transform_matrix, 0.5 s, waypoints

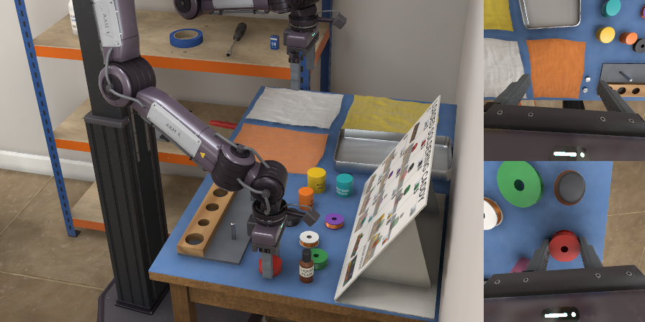R 426 -329 796, 0 0 -100, 8 -100 0, 47. L 360 107 1024, 0 0 -100, 0 -100 0, 110. Base. Camera 810 -1360 1755, -33 78 -54, 93 37 -4
right matrix: 0.997 0.081 -0.002 0.426 0.081 -0.997 0.000 -0.329 -0.002 0.000 -1.000 0.796; gripper: 0.047
left matrix: 1.000 0.000 -0.002 0.360 0.000 -1.000 0.001 0.107 -0.002 -0.001 -1.000 1.024; gripper: 0.110
base: 0.000 0.000 0.000

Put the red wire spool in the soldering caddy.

right matrix: 0.997 0.082 -0.001 0.427 0.082 -0.997 0.001 -0.329 -0.001 -0.001 -1.000 0.830; gripper: 0.044
left matrix: 1.000 0.000 -0.002 0.360 0.000 -1.000 0.000 0.107 -0.002 0.000 -1.000 1.024
